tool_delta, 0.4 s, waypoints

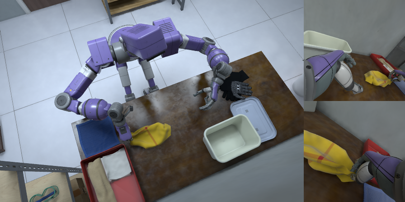R -139 1164 215, 1 100 -2, 33 -2 -94, 0, tips 16 43 122, 23 58 125, 6 56 124, -10 43 56. L 263 1044 391, -80 53 -28, -33 0 94, 69, tips 15 -5 125, 24 -89 125, 7 -89 126, -10 -40 66. Base. Camera 1200, 0 94 35, 100 0 0

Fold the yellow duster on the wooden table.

R514507462498500499501t501508497i499495498m500497499r499500500 L500496502500503500501t500500500i500500500m500500500r500500500 B500500500
